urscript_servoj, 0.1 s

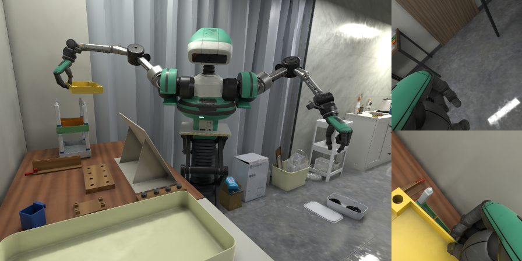R joints 47 144 -76 63 -38 73 147, 4 -762 394, -20 18 -96, 70 -66 -27, 0, tips 15 41 124, 21 54 125, 3 51 125, -12 48 121, -28 51 110. L joints 44 128 -62 123 82 -29 41, 340 534 205, 0 -1 -100, -91 -40 0, 11, tips 15 -28 124, 16 -65 125, 6 -43 74, -10 -41 66, -21 -39 60. Torso joints 274. Base. Camera 1196 -71 479, -97 1 -25, 0 100 4
servoj([0.8228, 2.5086, -1.3304, 1.1068, -0.6588, 1.2807, 2.5630]) # right
rq_move(255) # right
set_thumb([0.015, 0.041, 0.124]) # right
set_index([0.021, 0.054, 0.125]) # right
set_middle([0.003, 0.051, 0.125]) # right
set_ring([-0.012, 0.048, 0.121]) # right
set_little([-0.028, 0.051, 0.110]) # right
servoj([0.7664, 2.2403, -1.0860, 2.1418, 1.4357, -0.5095, 0.7074]) # left
rq_move(225) # left
set_thumb([0.015, -0.028, 0.124]) # left
set_index([0.016, -0.065, 0.125]) # left
set_middle([0.006, -0.043, 0.074]) # left
set_ring([-0.010, -0.041, 0.066]) # left
set_little([-0.021, -0.039, 0.060]) # left
set_torso([0.274])
set_base([0.000, 0.000, 0.0000])

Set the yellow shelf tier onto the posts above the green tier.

servoj([0.8143, 2.5318, -1.3949, 1.1912, -0.6652, 1.1820, 2.6837]) # right
rq_move(254) # right
set_thumb([0.017, 0.079, 0.101]) # right
set_index([0.019, 0.030, 0.113]) # right
set_middle([0.004, 0.042, 0.120]) # right
set_ring([-0.011, 0.044, 0.120]) # right
set_little([-0.027, 0.051, 0.109]) # right
servoj([0.7659, 2.2394, -1.0862, 2.1404, 1.4362, -0.5092, 0.7065]) # left
rq_move(224) # left
set_index([0.015, -0.065, 0.125]) # left
set_middle([0.006, -0.044, 0.074]) # left
set_base([0.000, 0.000, -0.0003])
